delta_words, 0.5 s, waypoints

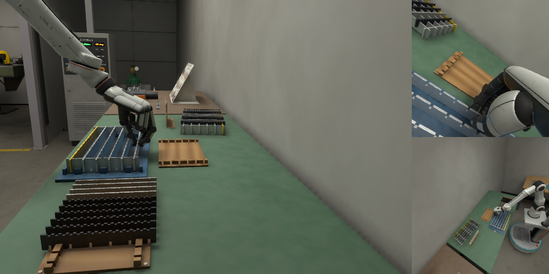R -222 291 998, 6 100 1, 99 -6 12, 2, tips 22 55 177, 34 78 178, 9 78 177, -14 61 80, -31 59 72. Base. Camera 344, 1 26 96, 100 -2 0

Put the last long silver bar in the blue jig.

R down 1 open 11t500494500i500506500m500504500r500497509l500498504 B500500500
